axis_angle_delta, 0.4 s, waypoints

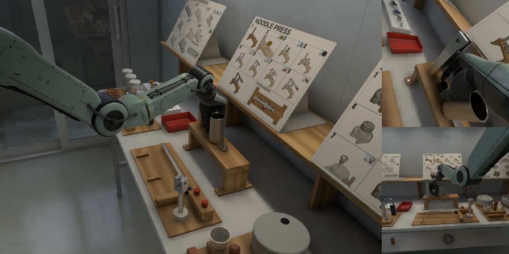R 747 310 144, 0 0 -100, 78 62 -1, 14, tips 10 33 149, 30 78 150, 8 54 84, -14 50 75. Camera 280 -692 746, 32 81 -49, 94 -35 2

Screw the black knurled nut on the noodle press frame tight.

position: 0.1 0.0 0.1; gripper: 0.0; thumb: 0.0 1.7 -0.1; index: 0.3 -1.7 -0.3; middle: 0.0 0.0 0.0; ring: 0.0 0.0 0.0
